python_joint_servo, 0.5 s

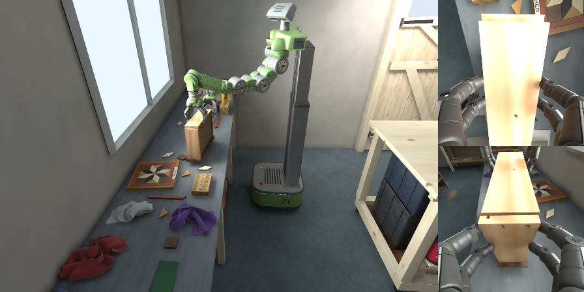R joints -39 30 34 41 63 -75 61, 537 368 1032, 9 85 -53, 99 -10 0, 76, tips 18 -48 146, 18 44 147, -18 36 146, -18 -35 146. L joints 37 52 32 31 62 -153 -160, 557 566 1073, -1 4 -100, 99 -11 -2, 73, tips 19 46 146, 18 -43 146, -18 -43 147, -18 46 146. Torso joints 725. Base. Camera 195 1941 1729, 14 -85 -51, -99 -14 -5
right.servo_j([-0.683, 0.528, 0.585, 0.716, 1.101, -1.301, 1.056])
right.gripper.move(0.076)
right.move_thumb(0.018, -0.048, 0.146)
right.move_index(0.018, 0.044, 0.147)
right.move_middle(-0.018, 0.036, 0.146)
right.move_ring(-0.018, -0.035, 0.146)
left.servo_j([0.641, 0.916, 0.564, 0.535, 1.076, -2.664, -2.794])
left.gripper.move(0.073)
left.move_thumb(0.019, 0.046, 0.146)
left.move_index(0.018, -0.043, 0.146)
left.move_middle(-0.018, -0.043, 0.147)
left.move_ring(-0.018, 0.046, 0.146)
torso.move(0.725)
base.move(0.000, 0.000, 0.000)

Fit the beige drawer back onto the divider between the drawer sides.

right.servo_j([-0.683, 0.528, 0.585, 0.716, 1.102, -1.301, 1.055])
right.gripper.move(0.061)
right.move_thumb(0.018, -0.044, 0.146)
right.move_index(0.018, 0.037, 0.146)
right.move_middle(-0.018, 0.035, 0.146)
left.servo_j([0.644, 0.908, 0.577, 0.533, 1.085, -2.671, -2.790])
left.gripper.move(0.058)
left.move_thumb(0.019, 0.014, 0.140)
left.move_index(0.018, 0.006, 0.130)
left.move_middle(-0.018, 0.006, 0.130)
left.move_ring(-0.018, -0.007, 0.129)
